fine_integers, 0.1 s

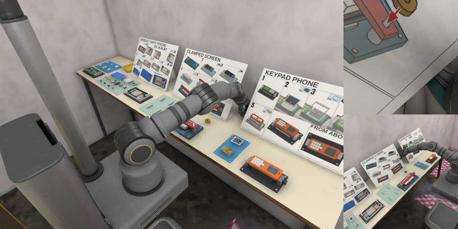R 706 -2 13, 0 0 -100, 98 -19 0, 20, tips 13 25 103, 20 57 105, 5 58 105. Base. Camera -132 -418 680, 51 62 -59, 72 -68 -9
70625,-232,1311,24210,19996,-38,2001,1320,2483,10324,2022,5651,10481,465,5839,10451,0,0,0

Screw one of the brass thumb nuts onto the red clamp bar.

70630,-234,1343,24210,19995,-30,501,1510,4546,9637,1817,4496,10181,470,4515,10054,-3,-11,0
